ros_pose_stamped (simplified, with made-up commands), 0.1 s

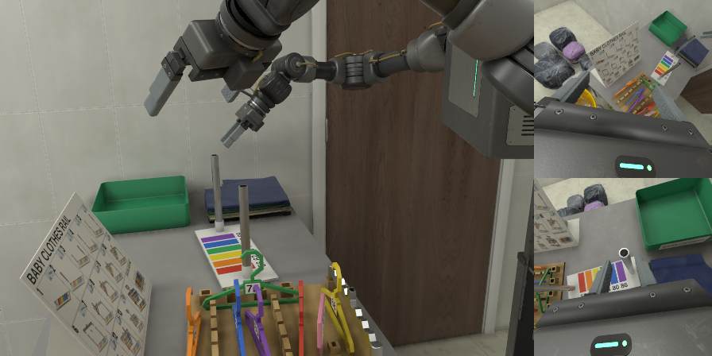R 691 -334 1137, 68 23 -70, 31 -95 0, 40. L 591 450 1380, 59 -50 -64, -64 -77 0, 110. Base. Camera 441 1081 1472, 9 -95 -30, -100 -9 -3
right_pose: {position: {x: 0.6910, y: -0.3336, z: 1.1374}, orientation: {x: -0.910, y: -0.144, z: -0.385, w: 0.063}}
right_gripper: {position: 0.0402}
left_pose: {position: {x: 0.5905, y: 0.4502, z: 1.3796}, orientation: {x: 0.852, y: -0.310, z: 0.397, w: 0.146}}
left_gripper: {position: 0.1100}
base: {forward: 0.0000, left: 0.0000, turn_left: 0.000}

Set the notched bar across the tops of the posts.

right_pose: {position: {x: 0.6928, y: -0.3313, z: 1.1468}, orientation: {x: -0.910, y: -0.147, z: -0.384, w: 0.062}}
left_pose: {position: {x: 0.5909, y: 0.4507, z: 1.3792}, orientation: {x: 0.852, y: -0.309, z: 0.397, w: 0.146}}
